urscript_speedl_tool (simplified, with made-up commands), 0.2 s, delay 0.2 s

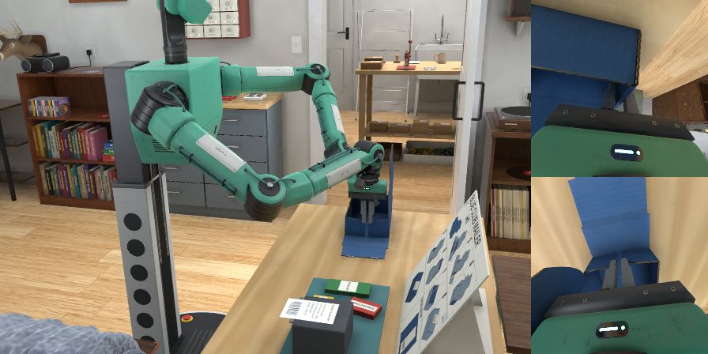R 284 669 1529, 1 100 0, -97 1 25, 8. L 346 689 1717, 60 78 -17, 25 2 97, 14. Base. Camera 1563, -1 32 95, 100 4 0

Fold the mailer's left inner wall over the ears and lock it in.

right: speedl(in_tool([0.000, 0.000, 0.000, 0.00, 0.00, 0.00]), a=5)
right: rq_move(232)
left: speedl(in_tool([-0.001, 0.001, -0.001, -0.02, -0.01, -0.01]), a=5)
left: rq_move(240)
set_base([0.000, 0.000, 0.00])
